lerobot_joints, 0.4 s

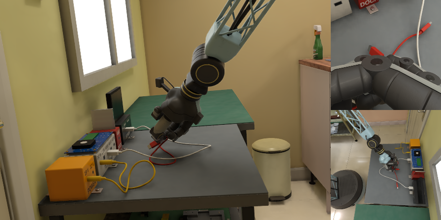R joints -31 78 -44 98 40 1 125, 797 -186 853, 34 -58 -74, -80 -59 9, 0, tips 0 -9 163, 30 -54 60, 0 8 175, -30 -25 119. Torso joints 678. Camera 1006 782 1126, -22 -96 -20, -97 24 -10
{"j1.pos": -30.8, "j2.pos": 78.4, "j3.pos": -43.9, "j4.pos": 98.1, "j5.pos": 39.9, "j6.pos": 1.1, "j7.pos": 124.6, "grip.pos": 0, "thumb_x.pos": 0.0, "thumb_y.pos": -9.1, "thumb_z.pos": 163.2, "index_x.pos": 30.3, "index_y.pos": -53.9, "index_z.pos": 60.4, "middle_x.pos": 0.0, "middle_y.pos": 8.4, "middle_z.pos": 174.7, "ring_x.pos": -30.3, "ring_y.pos": -25.3, "ring_z.pos": 119.1, "t1.pos": 678.4}

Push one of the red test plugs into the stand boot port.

{"j1.pos": -34.2, "j2.pos": 82.3, "j3.pos": -47.5, "j4.pos": 97.8, "j5.pos": 40.9, "j6.pos": 2.9, "j7.pos": 125.7, "grip.pos": 0, "thumb_x.pos": 0.0, "thumb_y.pos": -0.8, "thumb_z.pos": 157.4, "index_x.pos": 30.3, "index_y.pos": -52.7, "index_z.pos": 60.3, "middle_x.pos": 0.0, "middle_y.pos": -5.3, "middle_z.pos": 167.8, "ring_x.pos": -30.3, "ring_y.pos": -25.5, "ring_z.pos": 119.1, "t1.pos": 678.5}
